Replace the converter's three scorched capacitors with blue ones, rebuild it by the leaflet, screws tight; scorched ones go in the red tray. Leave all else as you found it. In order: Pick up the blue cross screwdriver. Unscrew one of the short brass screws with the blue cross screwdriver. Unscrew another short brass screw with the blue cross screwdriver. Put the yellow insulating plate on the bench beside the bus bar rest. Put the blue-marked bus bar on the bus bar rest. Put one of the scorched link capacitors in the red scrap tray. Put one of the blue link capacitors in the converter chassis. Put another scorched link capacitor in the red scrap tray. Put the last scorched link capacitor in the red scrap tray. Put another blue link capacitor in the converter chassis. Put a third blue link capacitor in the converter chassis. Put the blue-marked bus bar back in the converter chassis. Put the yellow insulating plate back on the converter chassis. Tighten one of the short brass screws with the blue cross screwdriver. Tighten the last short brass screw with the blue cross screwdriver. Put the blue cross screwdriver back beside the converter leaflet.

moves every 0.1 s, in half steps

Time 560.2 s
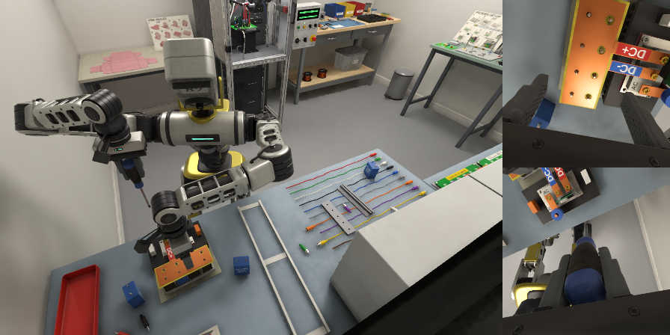C543 R417623368500600499402500479029e352590391 L451666332501600501452499588084e515606364

R478536517502530501500e471518520 L483506490
R491530507500518500500e485512510 L495502497499500502500
R498516503500508500500
hold
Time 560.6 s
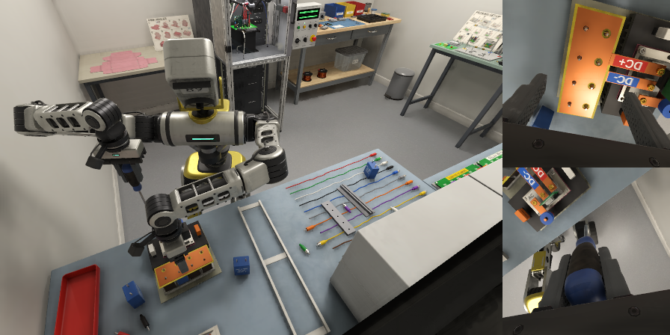C543 R414629370500600500400500494029e348593393 L449666330500600500452500588087e512606363

R500500500
hold
L502502501
L505512503
L513526506
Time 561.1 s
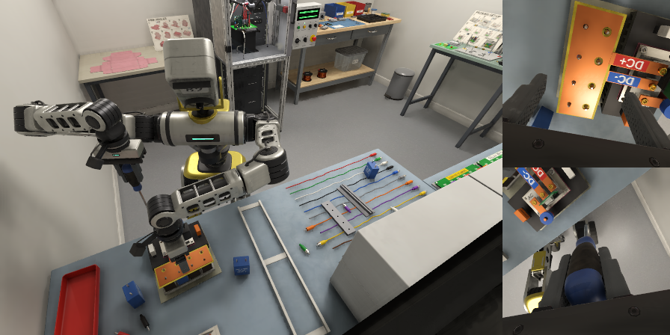C543 R414629370500600500400500494029e348593393 L449668331500600500452500588087e513607363

L520544510
L523558512
L518558509
L510548506
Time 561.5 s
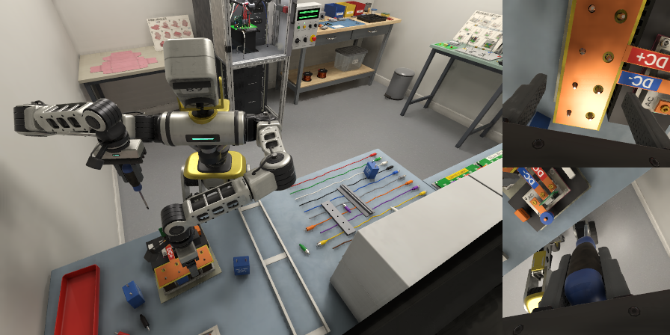C543 R414629370500600500400500494029e348593393 L454680333500600500452500588087e518611362

L505532503
L502518501
hold
L500502500
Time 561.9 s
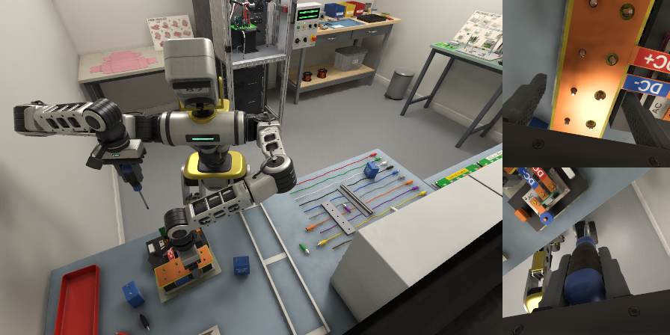C543 R414629370500600500400500494029e348593393 L454684333500600500452500588087e519614362

L500500500500500500460
L500500500500500500460
L500500500500500500460
L500500500500500500490
L500500500500500500490
L500500500500500500490
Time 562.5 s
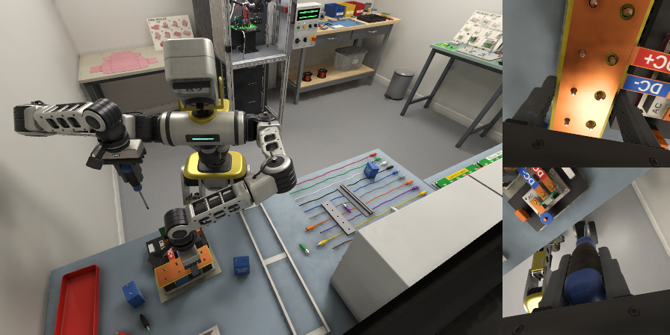C543 R414629370500600500400500494029e348593393 L454684333500600500452500588065e519614362

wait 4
L500494500
L500486500
L500474500
L500466500
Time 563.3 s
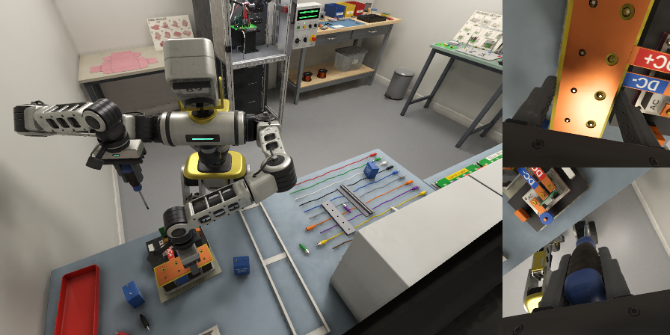C543 R414629370500600500400500494029e348593393 L454682333500600500452500588065e519612362

L500452500e503472507
L504438500e504464509
R500500500 L513424498500502500500e512462512
L523420497e520462514
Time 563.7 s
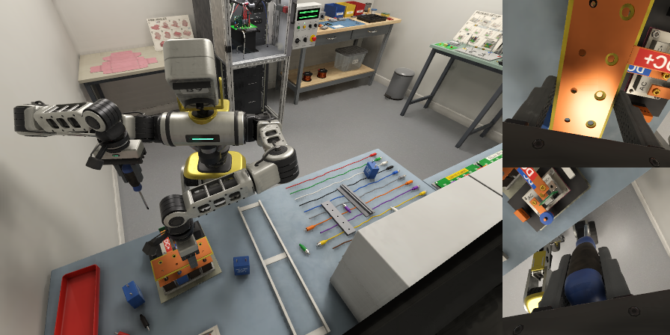C543 R414629370500600500400500494029e348593393 L455668333500600500453500588065e520605364

L542432497500502500500
L565452497500504500500
L585474495
L599492494500502500500
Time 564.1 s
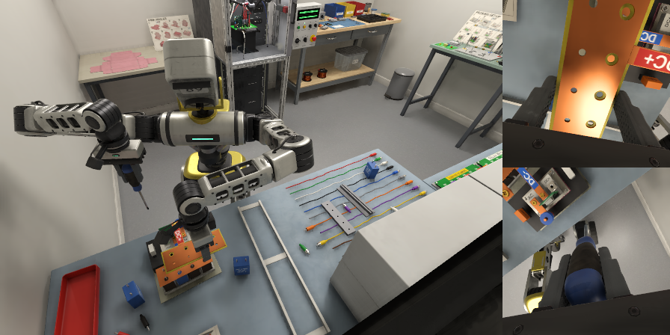C543 R414629370500600500400500494029e348593393 L469657332500600500455500589065e532601368

L606500494500502500500
L607500492502504501500
L606498494
L606500494500502500500e568506539
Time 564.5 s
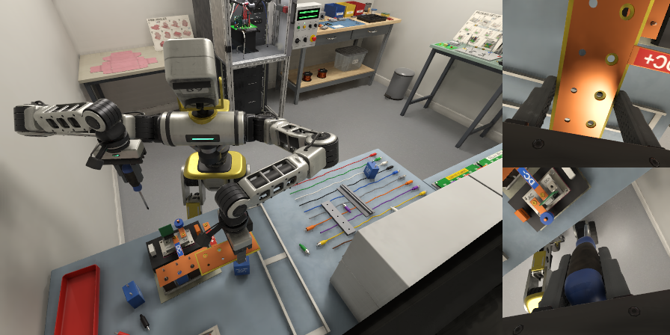C543 R414629370500600500400500494029e348593393 L492657330499600500457499590065e550603375

L606498494498502499500
L606498494500504500500
L606500494
L603504492501502498500
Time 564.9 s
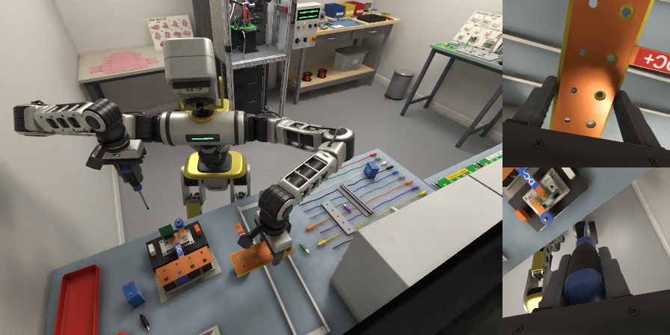C543 R414629370500600500400500494029e348593393 L516657329499600500459500591065e563606384

L587516494501502498500
L570536496500502500500
L546564497500504500500
L526586499e514528508
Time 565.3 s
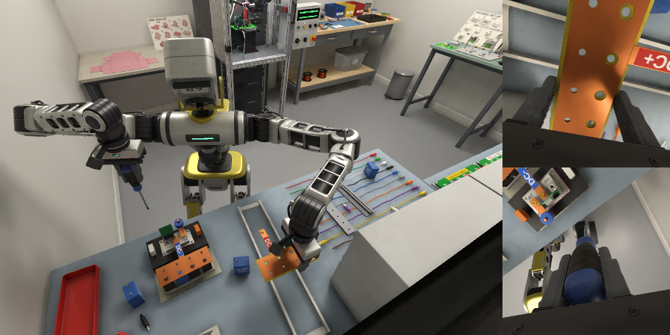C543 R414629370500600500400500494029e348593393 L532666328500600501461499592065e569611389

L513594498500502500500e508528502
L507588500499502502500e504528498
L504566500e502526497
L502542501500502500500e501516498
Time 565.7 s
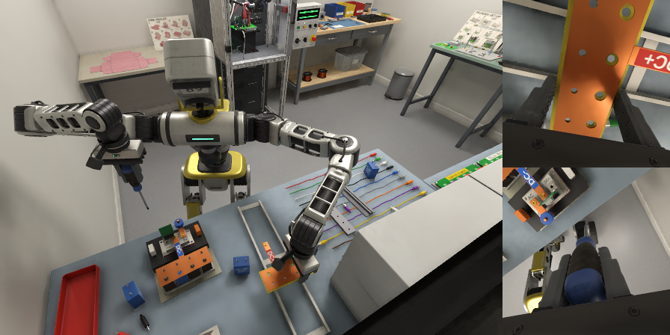C543 R414629370500600500400500494029e348593393 L534685328500600501462499593065e570617389

L501518498
L500504500
hold
hold
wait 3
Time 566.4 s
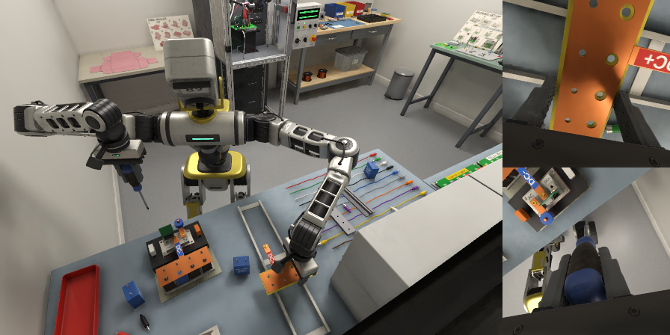C543 R414629370500600500400500494029e348593393 L534687328500600501463499593065e570618388

hold
hold
L499508502
L499518502499500502500
L500532500
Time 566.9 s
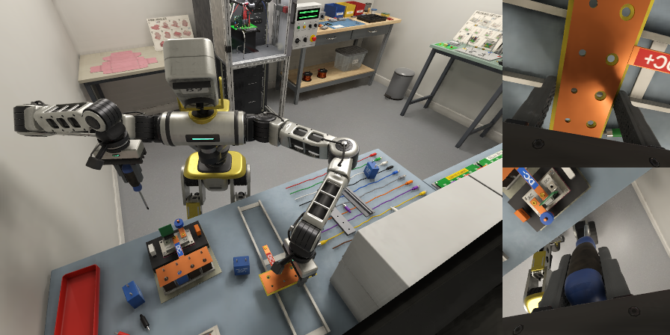C543 R414629370500600500400500494029e348593393 L534690328499600500463500593065e570619388

L498538499
L498534499
L499526502
L500516500
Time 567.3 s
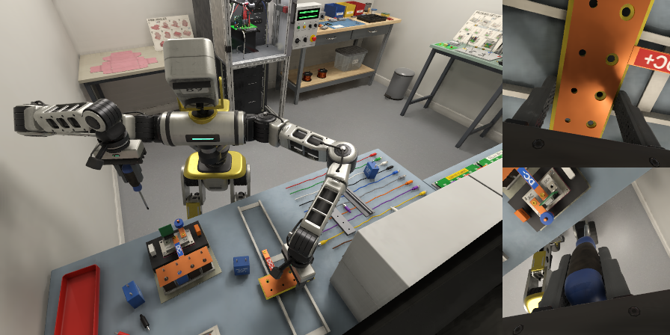C543 R414629370500600500400500494029e348593393 L534697328499600500463500593065e570622387

L500508500
L500502500
hold
hold
L500500500500500500521
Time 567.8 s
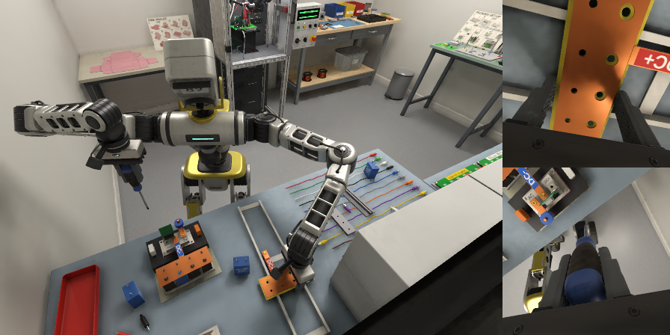C543 R414629370500600500400500494029e348593393 L534698328499600500463500593065e570623387

hold
hold
L500500500
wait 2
L500488500
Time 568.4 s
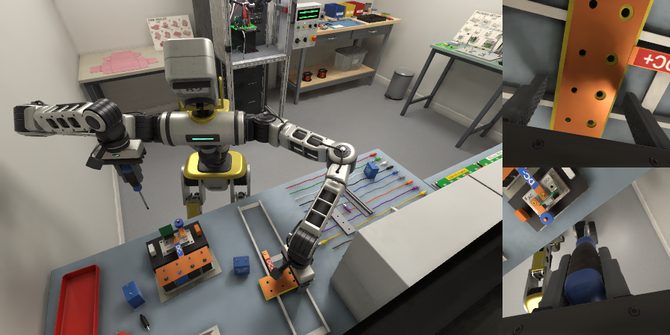C543 R414629370500600500400500494029e348593393 L534698328499600500463500593086e570623387

L500474500
L499454502
L497436501
L494418499500498500500
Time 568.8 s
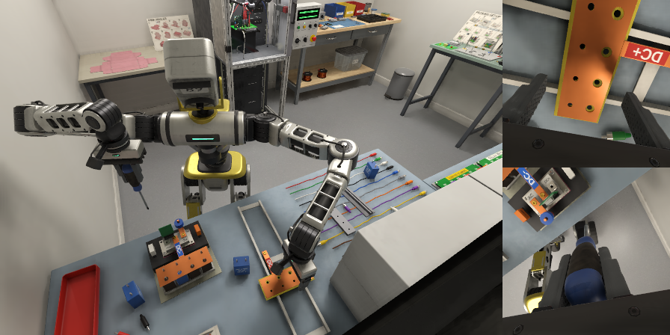C543 R414629370500600500400500494029e348593393 L534688328499600500463500593086e570619388

L488410500500498500497
L477412500500498500500e491460499
L462424501500496500500
L437450500
